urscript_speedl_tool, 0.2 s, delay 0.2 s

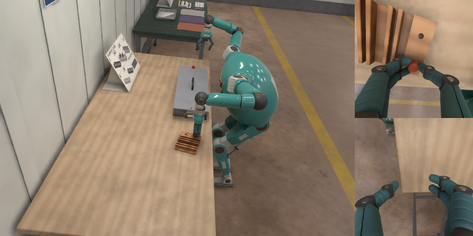R 301 923 2292, 0 100 0, -100 0 5, 60, tips 0 -39 145, 12 38 146, -12 38 146. L 194 1039 1310, 0 100 -1, 5 1 100, 11, tips 0 15 145, 12 -12 146, -12 -13 146. Base. Camera 1087, 5 58 81, 100 -8 0

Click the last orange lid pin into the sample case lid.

speedl(in_tool([0.000, 0.000, 0.000, 0.00, 0.00, 0.00]), a=5) # right
rq_move(133) # right
set_thumb([0.000, 0.000, 0.000]) # right
set_index([0.000, 0.000, 0.000]) # right
set_middle([0.000, 0.000, 0.000]) # right
speedl(in_tool([0.000, 0.000, -0.025, 0.00, 0.00, 0.00]), a=5) # left
rq_move(255) # left
set_thumb([0.000, 0.000, 0.000]) # left
set_index([0.000, 0.000, 0.000]) # left
set_middle([0.000, 0.000, 0.000]) # left
set_base([0.000, 0.000, 0.00])
